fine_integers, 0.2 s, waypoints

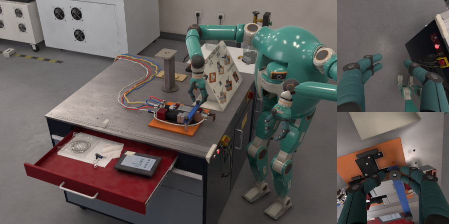R 464 -229 906, 0 1 -100, -22 98 1, 31, tips 0 -25 146, 12 24 147, -12 24 147. L 456 273 944, 37 1 -93, 0 -100 -1, 47, tips 0 33 146, 12 -32 146, -12 -31 146. Base. Camera 1721 1118 2002, -52 -67 -54, -78 63 -3
46395,-22878,90616,-3500,31198,220,3147,0,-2482,14573,1152,2371,14684,-1151,2380,14680,45611,27311,94424,-30780,26,-5973,4736,0,3299,14561,1151,-3154,14647,-1151,-3141,14634,0,0,0

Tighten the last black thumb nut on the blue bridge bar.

46612,-22807,90716,-11426,29150,198,3138,0,-2493,14570,1151,2334,14694,-1152,2331,14676,45626,27325,94439,-30780,26,-5979,4734,0,3294,14517,1151,-3105,14646,-1151,-3128,14629,-1,-8,0
